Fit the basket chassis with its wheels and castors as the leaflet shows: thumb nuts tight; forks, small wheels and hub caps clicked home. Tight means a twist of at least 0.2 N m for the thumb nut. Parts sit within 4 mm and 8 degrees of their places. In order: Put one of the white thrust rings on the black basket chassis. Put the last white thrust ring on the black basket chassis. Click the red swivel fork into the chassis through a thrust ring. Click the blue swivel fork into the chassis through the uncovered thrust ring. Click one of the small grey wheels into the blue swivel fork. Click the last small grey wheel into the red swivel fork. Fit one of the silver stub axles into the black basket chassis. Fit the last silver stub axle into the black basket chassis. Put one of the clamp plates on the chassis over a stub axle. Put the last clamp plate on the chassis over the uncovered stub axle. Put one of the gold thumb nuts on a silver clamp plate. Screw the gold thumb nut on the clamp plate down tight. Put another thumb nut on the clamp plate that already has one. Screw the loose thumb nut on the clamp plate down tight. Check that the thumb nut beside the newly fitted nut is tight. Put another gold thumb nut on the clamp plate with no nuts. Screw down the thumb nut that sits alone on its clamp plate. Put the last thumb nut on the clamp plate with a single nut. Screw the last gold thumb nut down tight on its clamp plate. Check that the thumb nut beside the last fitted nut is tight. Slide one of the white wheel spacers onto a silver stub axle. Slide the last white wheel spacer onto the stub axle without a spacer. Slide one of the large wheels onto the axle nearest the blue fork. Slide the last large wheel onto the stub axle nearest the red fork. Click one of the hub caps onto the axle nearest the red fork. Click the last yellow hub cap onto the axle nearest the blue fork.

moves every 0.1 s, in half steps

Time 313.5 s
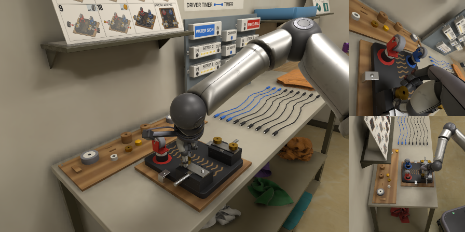C524 R504587381500600500508500600028t512520604i520559605m505560606r492536547e567516385

R501500497500478500500r500498506
R501500497500436500500r500498505e556518522
R501500497500392500500r500499504
R502498499500364500500t501499500r500500503
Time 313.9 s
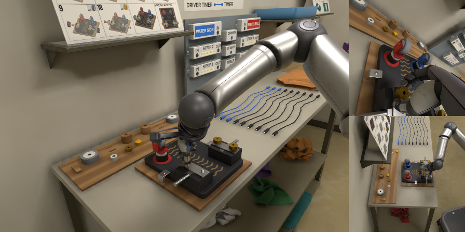C524 R504587381500600499483501598028t512519604i520560605m505560606r492533553e573518388

R501498497501352502500e640590542
R499498496501346502500
R499498496502348503500
R499498496502352503500
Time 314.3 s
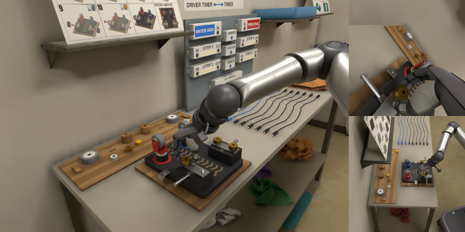C524 R504587381501600498423502564029t513518604i520560605m505560606r492534555e594532394

R499498498503358505500
R497498499502362503500
R498496501501364504500
R497496502501362504500
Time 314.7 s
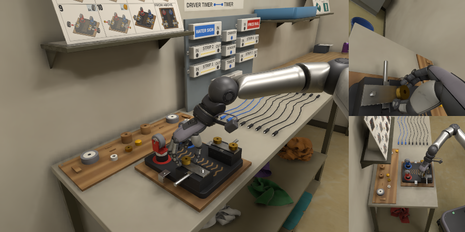C524 R504588381502600500401502484029t513518604i520560605m505560606r492534555e600540395

R497496499501358504500
R496496498498352504500e410466506
R497496492498348504500
R500496486497344502500m501500499
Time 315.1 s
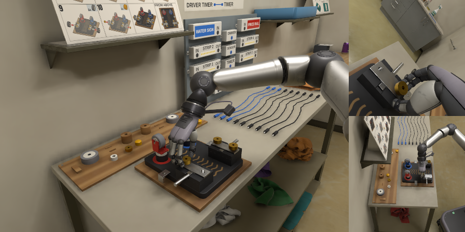C524 R504588383501600502432502427030t513518604i520561606m504560606r492534555e588535395

R505494482496340501500m502501499
R509494482496340498500m503504500
R503496491497342499500t500501500m501500500
R498500497497342499500t500504500m500496501
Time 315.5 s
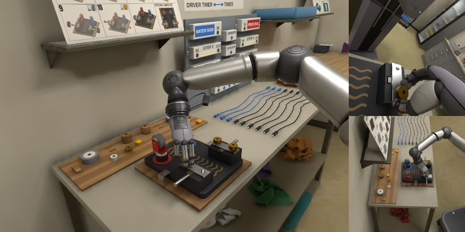C524 R504587381500600501519501402029t513518604i520560605m506560605r492534555e568531393

R498500497499344498500i500501500m500496501e400496467
R499498496499376498500t500504500m500496500
Rt500504500m500499500
R502498499499496498500
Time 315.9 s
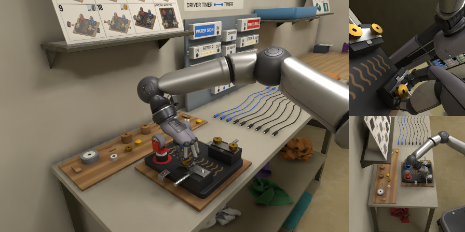C524 R504587381500600500578500437024t513522604i520561605m505556605r492534555e555531388

R502498499500564500500t500502499i500498499m500498499
R502498499502614499500t500506498i499495499m500495498r500500499
R502498499502640499500t501511497i499493499m500493498r500500497
R501498497500652500500
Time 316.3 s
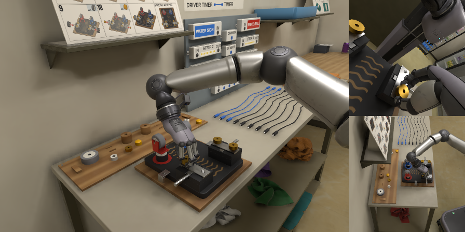C524 R504588381500600501544501410020t512524604i520557605m506556605r492534554e562531391

R501496497498656501500m499493498e628516529
R501496497498658501500t503510497i500496499r500500498
R501496497497656502500t503511497i500495499m499493498r500500498
R501498497497654502500r500500498
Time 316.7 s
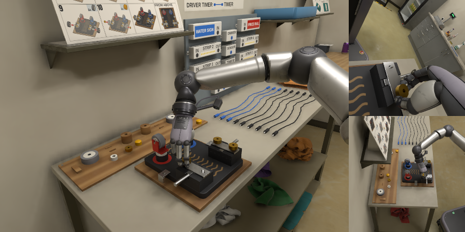C524 R504588382501600502463502407018t512525604i520557605m505555605r492534551e582533395

R501498494497650502500r500500498e615542499
R500496493498644504500
R498496494498640504500r500500498
R497496492499636506500e547540497
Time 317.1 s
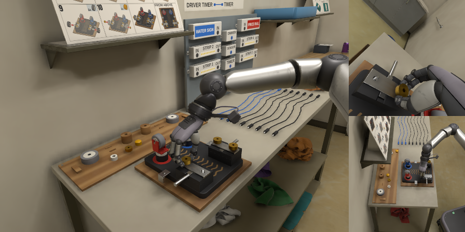C524 R504588382502600501412503452018t512526604i520557605m505555605r492534549e597538395

R497496492499636506500e519524499
R497496495499636506500i498494499r500501499e491498501
R497496495501642504500
R495496496502648503500
